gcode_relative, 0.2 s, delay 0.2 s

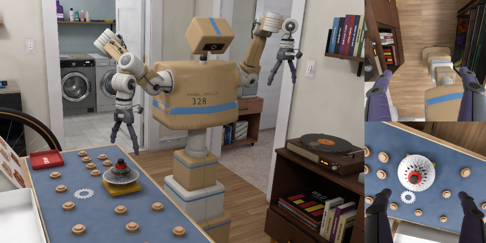R 302 -520 1061, 0 0 -100, 97 26 0, 126, tips 0 -74 146, 0 74 147. L 361 193 1274, 0 0 -100, 0 -100 0, 126, tips 0 75 146, 0 -74 147. Base. Camera 1430 -946 1540, -82 49 -30, 50 87 5

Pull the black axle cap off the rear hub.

T1 G91 G1 X-12.6 Y-0.8 Z-11.8 A0.1 B0.1 C-0.5 S115.4
T1 M100 (thumb) 0.0 11.9 0.0
T1 M100 (index) 0.0 -11.9 0.0
M100 (base) 0.1 0.1 0.0
